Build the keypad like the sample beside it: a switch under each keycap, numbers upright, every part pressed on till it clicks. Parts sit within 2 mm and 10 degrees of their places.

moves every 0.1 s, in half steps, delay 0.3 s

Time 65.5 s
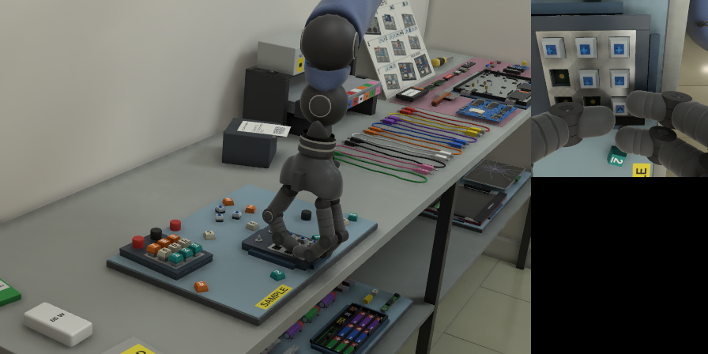C522 R523655552494599492582500443004t500485659i515514661m485508658e561524652

Rt500497500i500503500m500507501
Rt500499500
Ri500500499m500505502
hold
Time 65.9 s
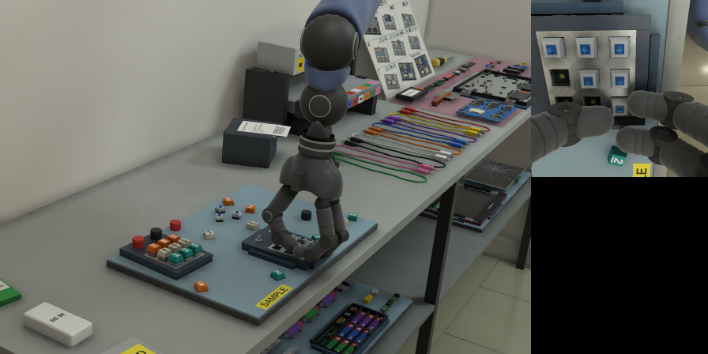C522 R523655552494599492582500443009t500482659i515516661m485510658e561524652

hold
hold
Rm500501500
hold
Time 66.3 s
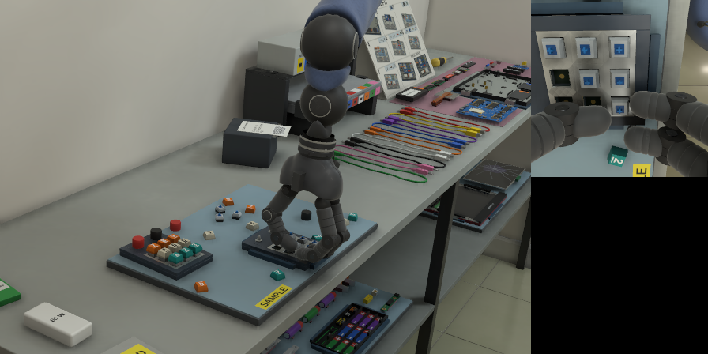C522 R523655552494599492582500443012t500482659i515517660m485516660e561524652

R502490498
R504478498
R515478492508500495500
R533490485515500488500
R528506483515500488500
R511516493
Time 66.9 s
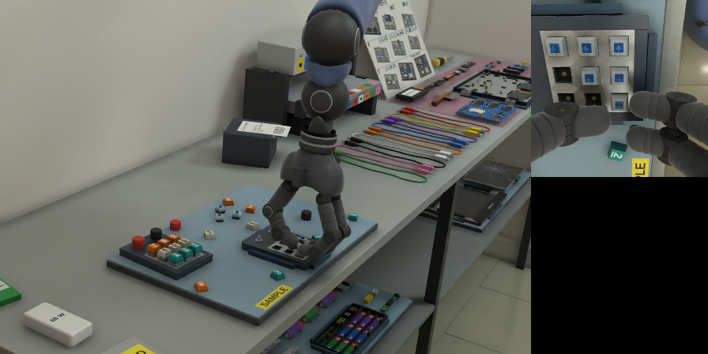C522 R525652552495600493582500443012t500482659i515517660m485516660e560522650

R496524504
R493528507
R494528505
Rt500494506
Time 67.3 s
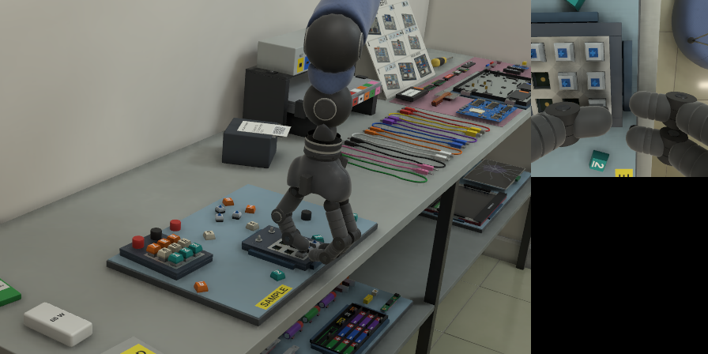C522 R528654550500600500582500443010t500484656i515517660m485517660e556522644

Rt500492508
Rt500490511
R504516498t500487511i500501500m500502500
R502492500500502498500t500485513e502492500
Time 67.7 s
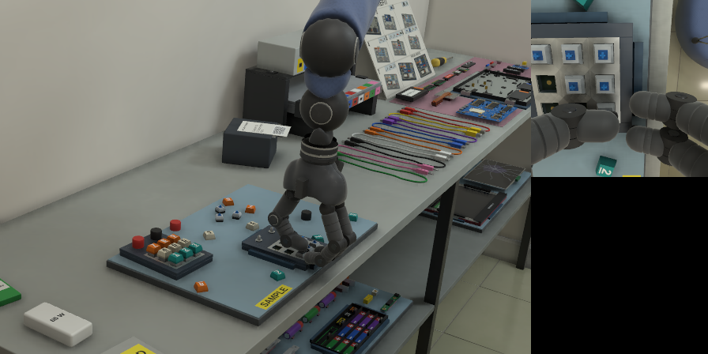C522 R527656551499600500582501443006t500488651i515517660m485517660e556523644

R498460502500504498500t500483513e508470503
R478450518500512500500t500484511i500501500e515468512
R458462537502522502500t500497502e519478524
R440480557505534506500t500506496e516490522
R425488570507542507500t500509494e514496521
